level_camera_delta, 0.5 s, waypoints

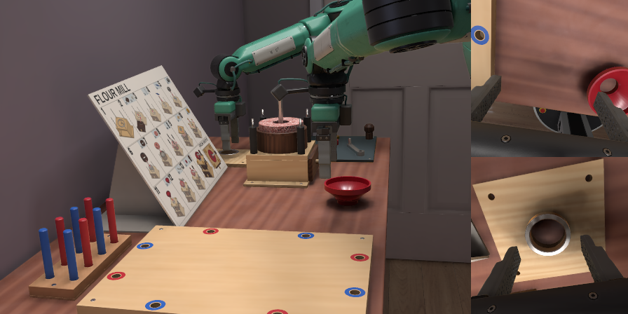R -36 403 1642, 0 100 0, 29 0 96, 72. L 162 328 1124, 0 100 0, 25 0 97, 110. Base. Camera 1253, -1 26 96, 100 6 0

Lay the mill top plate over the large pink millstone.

R492525502500500500500 L500500500 B500500500
